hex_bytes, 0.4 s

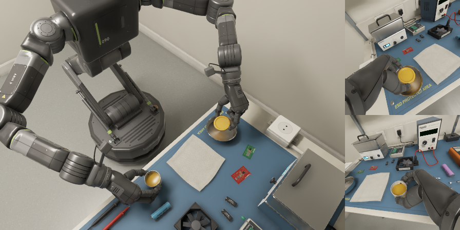R -69 702 237, 60 67 44, 57 4 -82, 40, tips 16 20 124, 24 76 125, 5 74 125, -10 43 56, -22 42 51. L 180 677 442, -27 94 -20, -59 0 80, 32, tips 15 -15 124, 15 -79 125, 6 -45 63, -10 -43 56, -22 -42 50. Camera 748, 0 82 57, 100 0 0

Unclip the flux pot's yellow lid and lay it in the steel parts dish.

7F67FE808800800800BBD8008008008008008008008008008008008008008008007E380282F800800800D39800800800800800800800800800800800800800800800
